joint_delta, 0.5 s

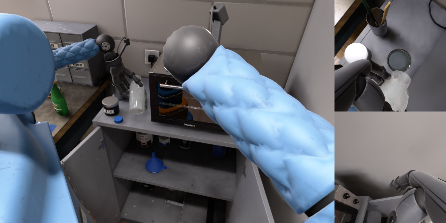R joints 121 33 -79 118 -100 94 -21, 475 -65 1304, 41 63 -66, 58 -74 -34, 96, tips 17 -13 122, 29 106 124, 6 107 125, -18 107 121. L joints 33 79 -20 101 87 -84 133, 482 465 1061, 47 -65 -60, 19 -59 78, 55, tips 17 -7 124, 26 -77 125, 6 -79 125, -15 -75 121. Torso joints 406. Camera 154 -334 1574, 41 69 -60, 86 -52 0

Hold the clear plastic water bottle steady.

R452543505536472433465498t500504501i500495501m500494500r500494500 L445555504578499563521486t502470496i499517497m500511498r500504499
